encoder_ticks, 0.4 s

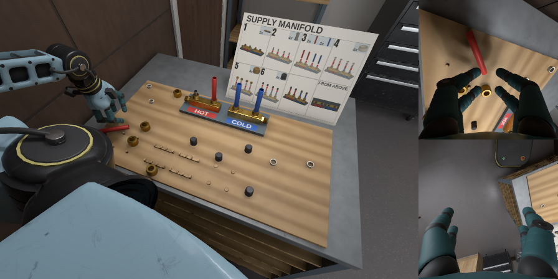R joints 149 54 -128 91 -59 102 120, 447 -320 360, 0 0 -100, 0 100 0, 112, tips 19 -66 131, 19 66 131, -19 66 131, -19 -66 131. L joints 71 131 -93 115 -87 56 23, 233 589 86, 20 8 -98, 76 62 21, 24, tips 18 20 131, 19 -20 131, -19 -20 131, -19 20 131. Torso joints 730. Base. Head 44 53. Camera 105 52 562, 44 42 -80, 69 -72 0
3741,2661,589,3087,1382,3211,3408,112,19,-66,131,19,66,131,-19,66,131,-19,-66,131,2854,3533,992,3357,1056,2690,2309,24,18,20,131,19,-20,131,-19,-20,131,-19,20,131,730,0,0,2048,2545,2649

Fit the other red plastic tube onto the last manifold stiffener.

3741,2660,589,3087,1382,3211,3408,112,19,-66,131,19,66,131,-19,66,131,-19,-66,131,2815,3473,979,3237,1116,2767,2406,24,18,19,131,19,-20,131,-19,-19,131,-19,20,131,730,0,0,2048,2545,2649
